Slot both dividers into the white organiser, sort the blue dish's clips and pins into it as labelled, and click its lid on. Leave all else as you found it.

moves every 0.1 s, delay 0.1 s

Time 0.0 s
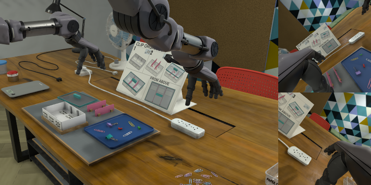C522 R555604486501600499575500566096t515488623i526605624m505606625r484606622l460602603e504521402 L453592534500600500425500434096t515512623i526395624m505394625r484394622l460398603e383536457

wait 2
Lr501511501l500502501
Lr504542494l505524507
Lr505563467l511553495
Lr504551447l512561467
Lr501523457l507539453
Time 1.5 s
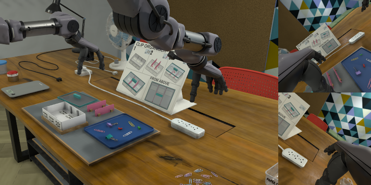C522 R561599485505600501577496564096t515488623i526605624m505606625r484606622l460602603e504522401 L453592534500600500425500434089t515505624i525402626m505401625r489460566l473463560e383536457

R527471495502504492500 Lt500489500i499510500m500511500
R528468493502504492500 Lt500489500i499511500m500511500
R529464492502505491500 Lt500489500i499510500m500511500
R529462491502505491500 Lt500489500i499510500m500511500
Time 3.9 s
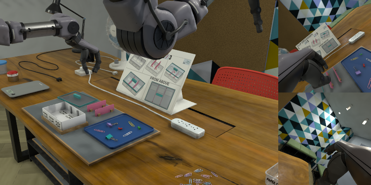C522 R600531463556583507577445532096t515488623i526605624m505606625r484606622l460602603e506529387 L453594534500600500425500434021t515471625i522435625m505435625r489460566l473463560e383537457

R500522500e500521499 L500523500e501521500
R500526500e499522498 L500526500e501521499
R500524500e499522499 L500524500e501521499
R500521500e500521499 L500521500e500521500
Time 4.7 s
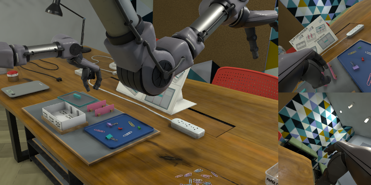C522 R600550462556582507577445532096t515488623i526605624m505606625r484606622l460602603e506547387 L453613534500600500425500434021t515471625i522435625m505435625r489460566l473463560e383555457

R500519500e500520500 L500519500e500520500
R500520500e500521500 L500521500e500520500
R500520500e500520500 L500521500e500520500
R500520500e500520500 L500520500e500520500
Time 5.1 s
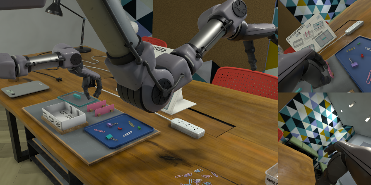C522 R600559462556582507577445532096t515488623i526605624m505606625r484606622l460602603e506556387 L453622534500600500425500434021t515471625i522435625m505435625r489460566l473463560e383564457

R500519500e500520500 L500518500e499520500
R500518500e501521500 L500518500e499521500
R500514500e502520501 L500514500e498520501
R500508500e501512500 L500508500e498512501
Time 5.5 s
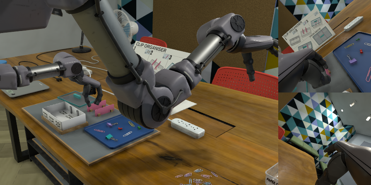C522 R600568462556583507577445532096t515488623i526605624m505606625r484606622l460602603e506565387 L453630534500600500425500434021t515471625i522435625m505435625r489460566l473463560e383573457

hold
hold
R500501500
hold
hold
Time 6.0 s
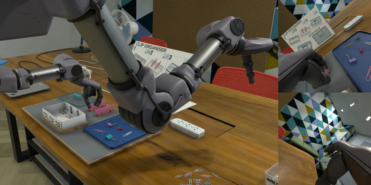C522 R600569462556582507577445532096t515488623i526605624m505606625r484606622l460602603e506568387 L453631534500600500425500434021t515471625i522435625m505435625r489460566l473463560e383576457

L502499504500492500500
L505499508500484500500
L506499508500482500500
L505499507500482500500
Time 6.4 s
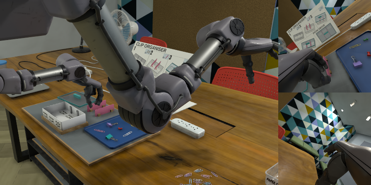C522 R599569462556582507577445532096t515488623i526605624m505606625r484606622l460602603e506568387 L454631536500600500434500425021t515471625i522435625m505435625r489460566l473463560e386577456

L504499507500481500500
L504500506500481501500
L504499506501481501500
L504499505501481500500
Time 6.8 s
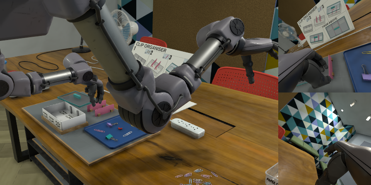C522 R600569462556582507577445532096t515488623i526605624m505606625r484606622l460602603e506568387 L456631539500600499460500408021t515471625i522435625m505435625r489460566l473463560e394578455

L503500505500481500500
L503500505500481500500
L504499506500482500500
L504499505500482501500
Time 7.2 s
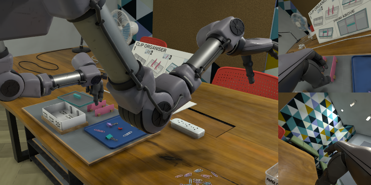C522 R600569462556582507577445532096t515488623i526605624m505606625r484606622l460602603e506568387 L458630542501600500488500401021t515471625i522435625m505435625r489460566l473463560e402579454

L503499505500482501500
L503499505500482500500
L503499506500481500500
L504499506500482501500
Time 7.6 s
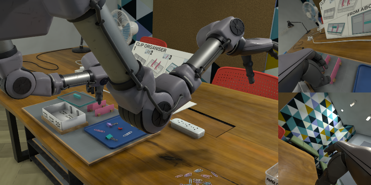C522 R600569462556582507577445532096t515488623i526605624m505606625r484606622l460602603e506568387 L459630544501600500513500401021t515471625i522435625m505435625r489460566l473463560e410578456

L504499506500482501500
L504499505500482500500
L504499506500481500500
L504499507500481501500
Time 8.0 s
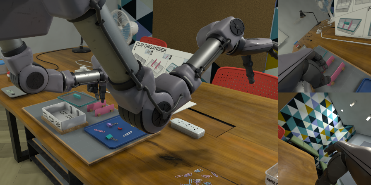C522 R600569462556582507577445532096t515488623i526605624m505606625r484606622l460602603e506568387 L461629547500600500543499410021t515471625i522435625m505435625r489460566l473463560e418575460

L505499509500481501500
L505498509500483500500
L503498505500490500500
L501500501
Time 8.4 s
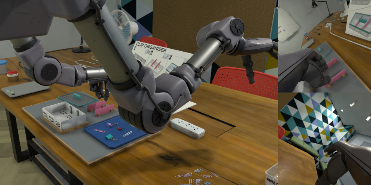C522 R600569463556582507577445532096t515488623i526605624m505606625r484606622l460602603e506568387 L463629550500600500565500424021t515471625i522435625m505435625r489460566l473463560e427571467

hold
L500500500500500500500
L500501501
L500509500
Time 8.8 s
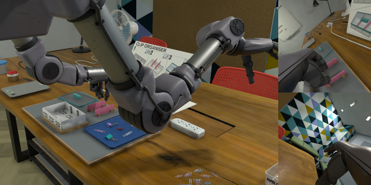C522 R600569462556582507577445532096t515488623i526605624m505606625r484606622l460602603e506568387 L463629550500600500566500425021t515471625i522435625m505435625r489460566l473463560e428571468

L500518498
L500522497
L501523498
L500520500
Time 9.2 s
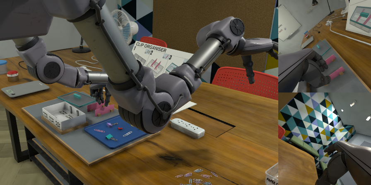C522 R600569462556582507577445532096t515488623i526605624m505606625r484606622l460602603e506568387 L463637550500600500566500425021t515471625i522435625m505435625r489460566l473463560e429570468

L500514500
L500507500
hold
hold
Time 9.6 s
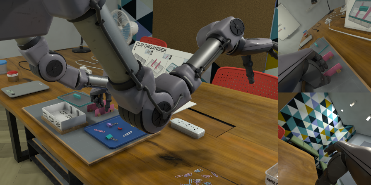C522 R600569462556582507577445532096t515488623i526605624m505606625r484606622l460602603e506568387 L463642550500600500566500425021t515471625i522435625m505435625r489460566l473463560e431569470

Lt500498500i500502500m500502500
Lt500495500i500505500m500505500
Lt500495500m500505500
Lt500495500i500505500m500505500
Lt500495500i500505500m500505500
Lt500495500i500505500m500505500
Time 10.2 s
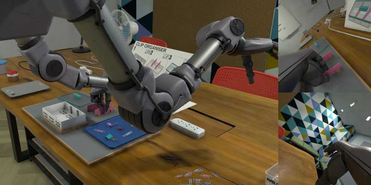C522 R600569462556582507577445532096t515488623i526605624m505606625r484606622l460602603e506568387 L463642549500600500566500425011t515466625i522440625m505441625r489460566l473463560e431569470

Lt500495500i499506500m500505500
Li499506500m500505500
Lt500498499i500501499m500501499
L499497501t501494497i500502498m500502498r500500499l500500499
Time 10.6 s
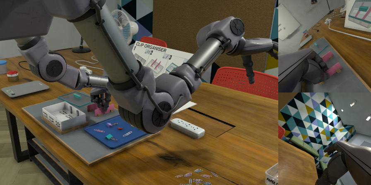C522 R600569462556582507577445532096t515488623i526605624m505606625r484606622l460602603e506568387 L463642549500600500566500425001t515462625i521446626m505447626r489460566l473463560e431569470

L500494501t501488495i500503497m500504497r500500497l500500497
L500490501t501485495i500505498m500505497
L500487501r500500497l500500497
L499487500t501488496r500500497l500500498
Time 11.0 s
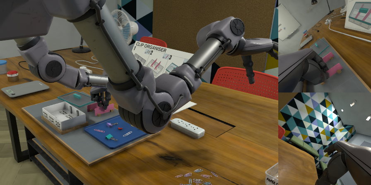C522 R600569462556582507577445532096t515488623i526605624m505606625r484606622l460602603e506568387 L463640550500600500566500425000t515460624i521447624m505447624r489460564l473463558e430569469

L499489499i500506498m500506497l500500498
L500494499r500500497l500500498
Lt502489496l500500498
Lr500499497l500499498
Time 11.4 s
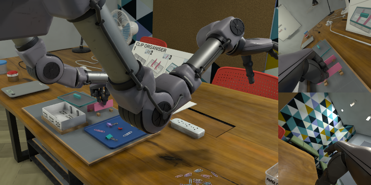C522 R600569462556583507577445532096t515488623i526605624m505606625r484606622l460602603e506568387 L463635549500600500566500425000t515459624i521447625m505447624r489460561l473463555e429570468

hold
L500499500
L496492497t501489496i499507497m500505498r500499498l500499498
L491486493
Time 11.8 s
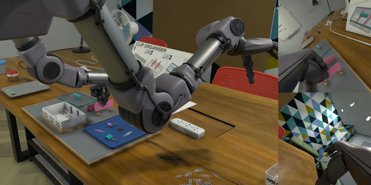C522 R600569462556582507577445532096t515488623i526605624m505606625r484606622l460602603e506568387 L463635549500600500566500425000t515459624i521447625m505447624r488459558l473462553e429570468

L482483486501500501500
L474483480501501502500
L467484475501501503500r500499500l500499499
L463485472501501504500
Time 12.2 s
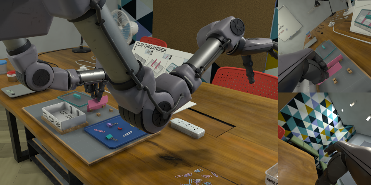C522 R600569462556583507577445532096t515488623i526605624m505606625r484606622l460602603e506568387 L455628544499600501566501425000t515460624i521447625m505447624r488458556l472461551e421575461

L461488470501501504500
L461491470501501503500
L465494474501501502500
L469497477501501502500
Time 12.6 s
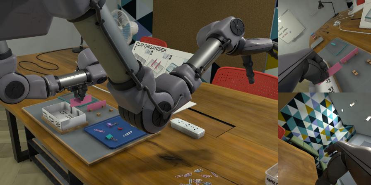C522 R600569462556583507577445532096t515488623i526605624m505606625r484606622l460602603e506568387 L441622533495600503564506424000t515460624i521447625m505447624r488457556l472460550e405579447

L476503481500501502500
L482509486
L491511493500500501500
L497511498
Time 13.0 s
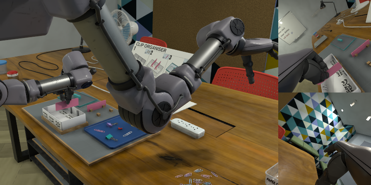C522 R600569462556583507577445532096t515488623i526605624m505606625r484606622l460602603e506568387 L428623523492600504563508423000t515460624i521447625m505447624r488457556l472460550e395579439

L500507500
hold
hold
L501502501499501500500
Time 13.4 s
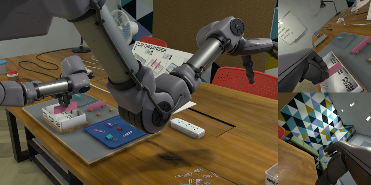C522 R600569462556582507577445532096t515488623i526605624m505606625r484606622l460602603e506568387 L427626522492600504563508423000t515460624i521447625m505447624r488457556l472460550e394579438

L501504501499502499500
L501505501
L500505500
L501503500
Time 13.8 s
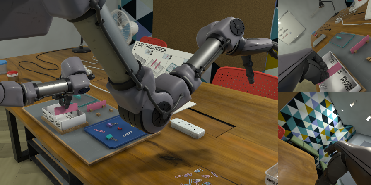C522 R599569462556583507577445532096t515488623i526605624m505606625r484606622l460602603e506568387 L427628523493600503562507422000t515460624i521447625m505447624r488457556l472460550e394579438

L501502501501500499500t501490496
L500502501502500497500
L499503499503500496500
L499503499503500497500
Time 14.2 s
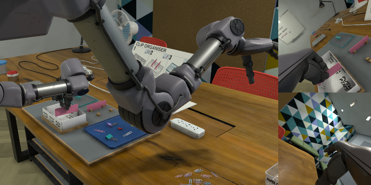C522 R599569462556583507577445532096t515488623i526605624m505606625r484606622l460602603e506568387 L427629523495600505562507422000t515460624i521447624m505448624r488457556l472460550e393579438

L499504499502500498500
L499505499
L499504500
L500503500
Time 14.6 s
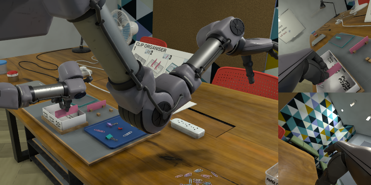C522 R600569462556583507577445532096t515488623i526605624m505606625r484606622l460602603e506568387 L427631522498600508562507422000t515460624i521447624m505448624r488457556l472460550e391579436

L500501500
hold
hold
L500504500
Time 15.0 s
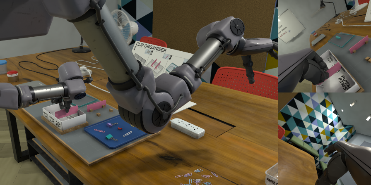C522 R600569462556582507577445532096t515488623i526605624m505606625r484606622l460602603e506568387 L427631522498600508562507422000t515460624i521447624m505448624r488457556l472460550e391579436

L500508500
L500510500
L500510499501500500500
L500509499
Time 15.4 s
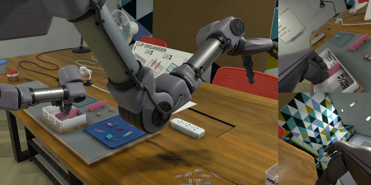C522 R600569462556582507577445532096t515488623i526605624m505606625r484606622l460602603e506568387 L427635522498600508562507422000t515460624i521447624m505448624r488457556l472460550e392579436

L500508500
L500505501
L500503500
hold
